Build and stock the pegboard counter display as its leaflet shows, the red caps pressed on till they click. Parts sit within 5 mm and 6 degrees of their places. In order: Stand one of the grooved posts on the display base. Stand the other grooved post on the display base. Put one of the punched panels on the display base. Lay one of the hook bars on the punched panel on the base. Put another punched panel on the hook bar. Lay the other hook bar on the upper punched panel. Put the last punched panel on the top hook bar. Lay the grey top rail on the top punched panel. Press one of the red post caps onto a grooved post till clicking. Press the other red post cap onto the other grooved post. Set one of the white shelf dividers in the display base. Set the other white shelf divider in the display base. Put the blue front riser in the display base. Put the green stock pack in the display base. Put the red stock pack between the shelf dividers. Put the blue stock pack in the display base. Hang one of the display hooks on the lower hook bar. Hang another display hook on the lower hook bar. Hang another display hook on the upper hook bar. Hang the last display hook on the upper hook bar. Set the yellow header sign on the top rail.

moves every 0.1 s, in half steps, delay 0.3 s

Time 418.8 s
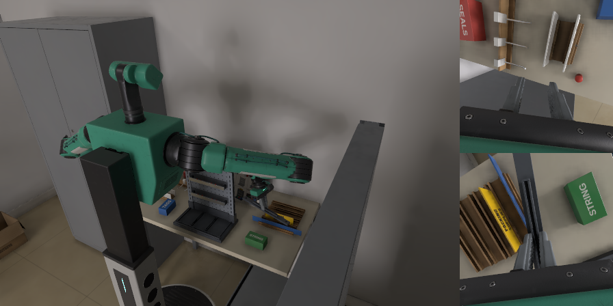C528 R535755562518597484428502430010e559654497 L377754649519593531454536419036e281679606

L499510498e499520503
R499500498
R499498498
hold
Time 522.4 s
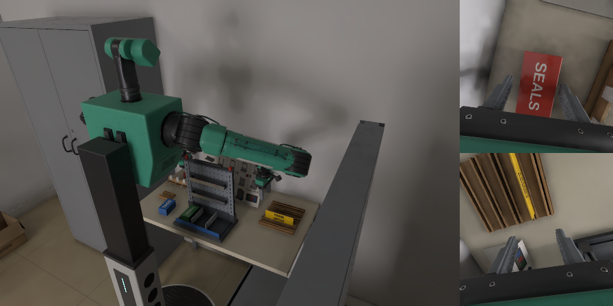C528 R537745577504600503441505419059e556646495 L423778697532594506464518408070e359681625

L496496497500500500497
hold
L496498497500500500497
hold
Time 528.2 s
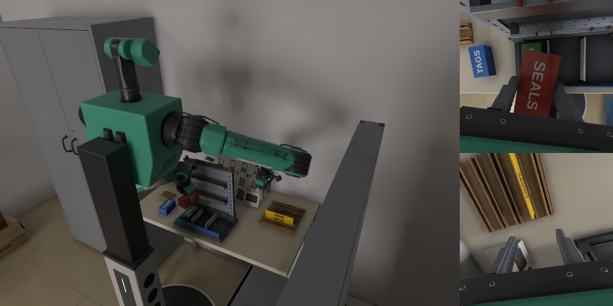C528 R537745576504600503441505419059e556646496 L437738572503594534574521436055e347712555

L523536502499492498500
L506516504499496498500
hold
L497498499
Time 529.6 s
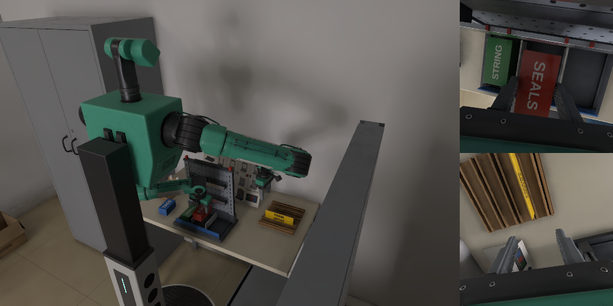C528 R537745576504600503441505419059e556646496 L453757569497595531587518454055e361711549

L502524519
L501526515499500498500
L500526509
L499524503
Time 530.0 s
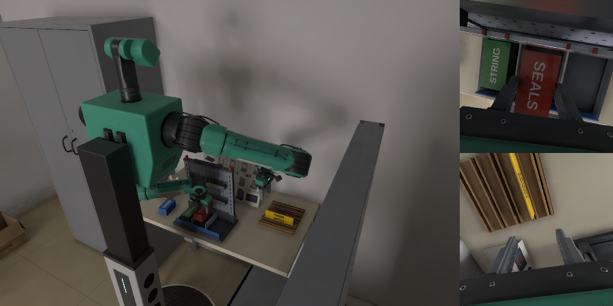C528 R537745576504600503441505419059e556646496 L454760571498595530587516453055e361711549

L498522501
L498520501
L498516501
L497514499
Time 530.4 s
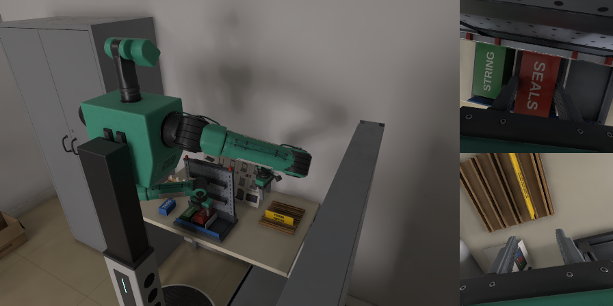C528 R537745576504600503441505419059e556646496 L454766573499595530587516453055e362711550

L497516499
L497518499
L497514499
L499510498
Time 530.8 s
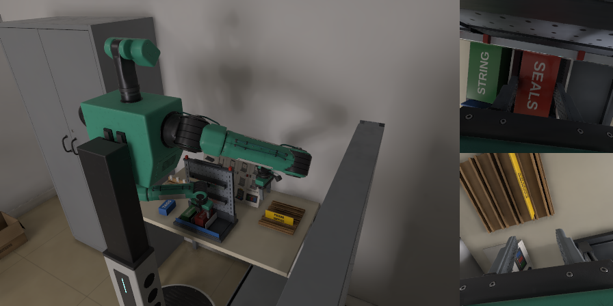C528 R537745576504600503441505419059e556646496 L454769573499595530587516453055e362711550

hold
L497500499
hold
hold
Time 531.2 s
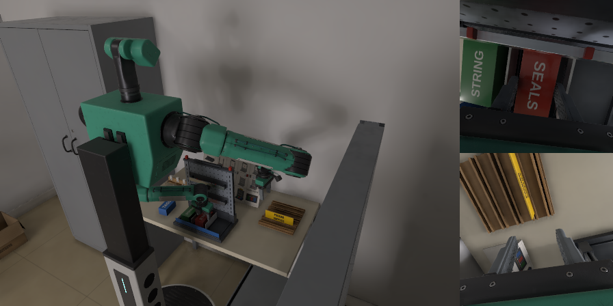C528 R537745576504600503441505419059e556646496 L454773573499595530587516453055e362711550

L497500499500500500504
hold
hold
hold
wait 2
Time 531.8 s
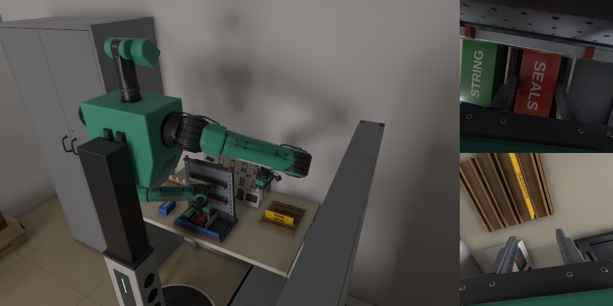C528 R537745576504600503441505419059e556646496 L454773573499595530587516453059e362711550

L497490499
L497474499
L494464501499500498500e495500507
L488460503e489502510
L473466513495498498500
L449476522488496494500
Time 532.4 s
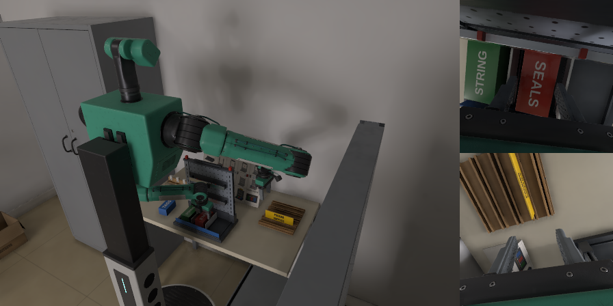C528 R537745576504600503441505419059e556646496 L454770573499595530587515453059e362711550

L427484533488494493500
L413492540488494493500
L408492544489494492517
L408492544493494495500e410488521
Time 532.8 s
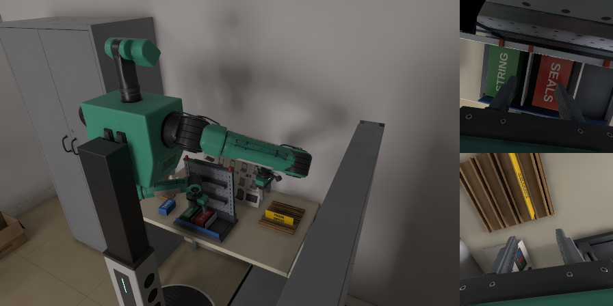C528 R537745576504600503441505419059e556646496 L446763577502597524588510454059e355712552

L408492544496496495500
L408494549500496496500
L408496549503496496500
L408498549505496496500
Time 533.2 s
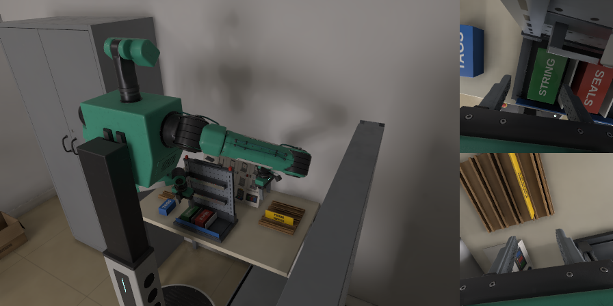C528 R537745577504600503441505419059e556646496 L429762585505598518590503458076e335710555

L410504548505496496500
L418512546507496497500e426466518
L436518537
L460522524504500500500
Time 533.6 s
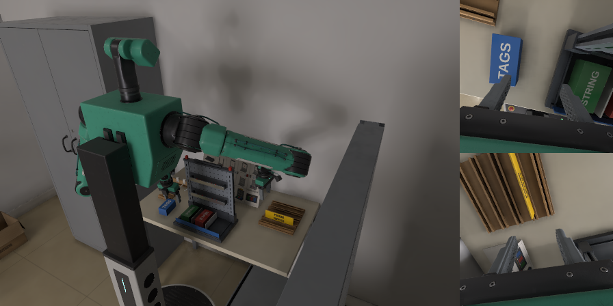C528 R537745576504600503441505419059e556646496 L409761596508598519592500460076e316705558

L482518513
L493508503
hold
hold
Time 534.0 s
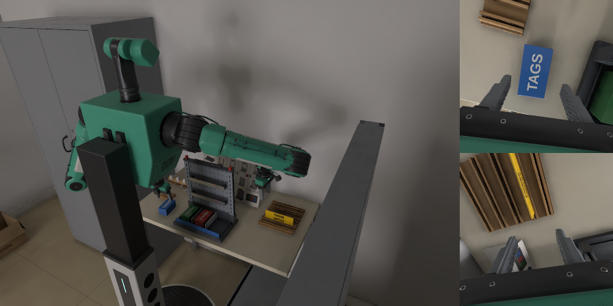C528 R537745577504600503441505419059e556646495 L395765605510597524592500461076e303699561

L499512503501500497500
L501526506
L501534506499498498500
L503536505
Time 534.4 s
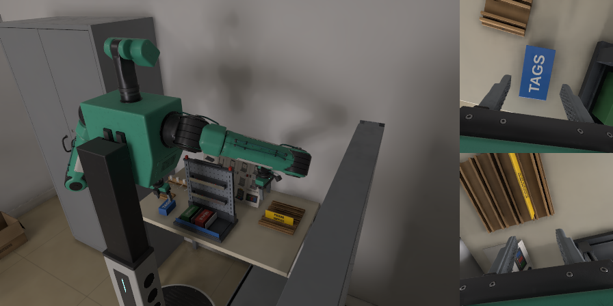C528 R537745576504600503441505419059e556646496 L395766605510597524592500461076e303699561

L503534505
L502530504500500500497
L499524503
L499520503499502498497
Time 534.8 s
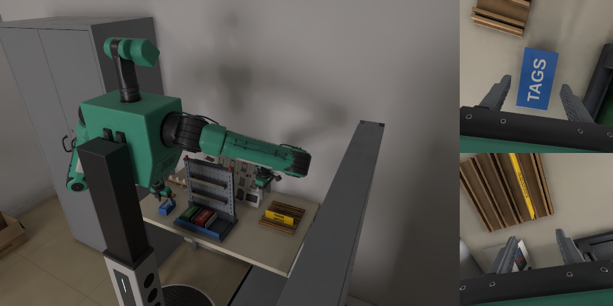C528 R537745577504600503441505419059e556646496 L396774607511597524593499462076e305700560

hold
L497502499500500500497
hold
L499500498502500499497
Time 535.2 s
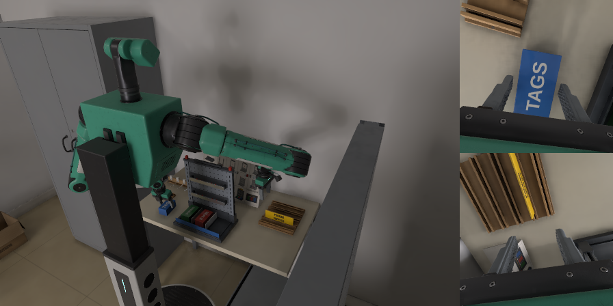C528 R537745577504600503441505419059e556646496 L396779608511597523592499462070e307701561

hold
L497498499500500500497
L497498499
L497498499500500500497
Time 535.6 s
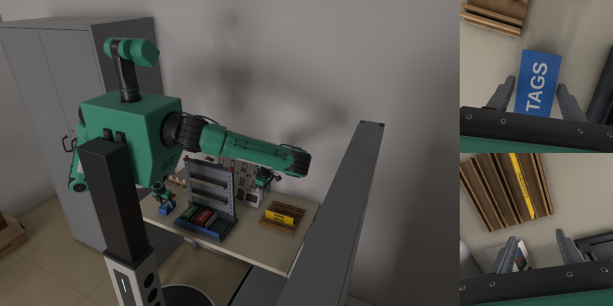C528 R537745576504600503441505419059e556646495 L396779608511596524592499462064e307701561

hold
L499500498500500500497
hold
L498498501500500500497
